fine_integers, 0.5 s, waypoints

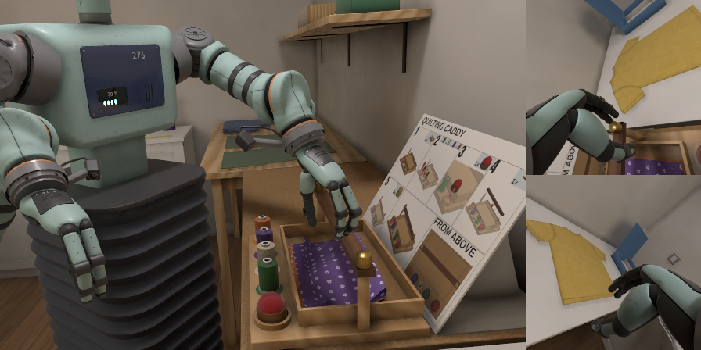R 400 -335 195, 25 -7 -97, 93 -26 26, 45, tips 13 10 105, 18 68 105, 3 68 105. L 546 -49 181, 1 0 -100, -95 30 -1, 43, tips 13 -11 104, 18 -67 106, 3 -68 105. Base. Camera 793 -541 424, -56 78 -29, 82 57 -7
40018,-33509,19490,23281,17621,2306,4526,1282,1038,10457,1805,6809,10499,329,6839,10535,54561,-4887,18063,-18489,25285,-137,4346,1270,-1147,10420,1763,-6734,10550,302,-6772,10512,0,0,0

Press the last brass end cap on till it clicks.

40010,-33510,19497,23288,17627,2290,4521,1310,1037,10454,1801,6812,10501,332,6810,10536,48903,-6081,19564,-18493,25318,-86,5584,1264,-489,10421,1766,-7297,10550,301,-7289,10510,3,9,-2
